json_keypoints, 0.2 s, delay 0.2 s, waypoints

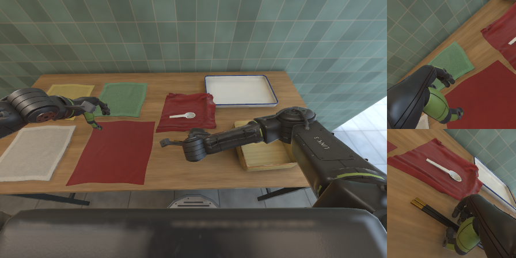R 382 -3 3, 2 -1 -100, 99 -14 2, 13, tips 17 27 106, 17 67 107, 6 43 75, -10 40 66, -22 39 59. L 421 356 140, 0 0 -100, -100 0 0, 55, tips 15 -12 124, 24 -82 125, 7 -82 125, -10 -40 66, -21 -39 60. Base. Head 0 57. Camera 92 2 585, 54 0 -84, 0 -100 0
{"right": {"points": [379.2, -1.9, 122.5, 365.8, -0.8, 2.2, 398.0, -5.4, 2.9], "thumb": [17.0, 27.3, 106.1], "index": [17.4, 66.6, 107.2], "middle": [6.0, 43.2, 74.6], "ring": [-9.7, 39.9, 65.7], "little": [-21.5, 38.7, 59.4]}, "left": {"points": [421.3, 355.9, 259.9, 383.9, 355.8, 139.8, 458.9, 355.8, 139.9], "thumb": [15.0, -11.8, 124.2], "index": [23.7, -81.6, 125.3], "middle": [6.7, -81.9, 125.1], "ring": [-9.7, -40.3, 65.7], "little": [-21.4, -38.6, 59.8]}, "base": [0.0, 0.0, 0.000], "head": [-0.002, 0.999]}

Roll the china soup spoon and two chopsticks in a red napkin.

{"right": {"points": [379.8, -2.3, 120.4, 365.6, -0.8, 0.1, 397.9, -5.7, 0.7], "thumb": [17.1, 27.5, 106.1], "index": [17.0, 66.7, 108.0], "middle": [6.0, 43.4, 74.6], "ring": [-9.8, 40.3, 65.3], "little": [-21.6, 39.4, 59.3]}, "left": {"points": [421.5, 355.5, 260.2, 384.3, 355.3, 140.2, 458.8, 355.3, 140.2], "thumb": [15.1, -12.1, 124.2], "index": [23.6, -81.3, 125.3], "ring": [-9.8, -41.3, 65.1], "little": [-21.2, -38.6, 59.8]}, "base": [-0.2, -0.2, 0.000], "head": [-0.010, 0.996]}
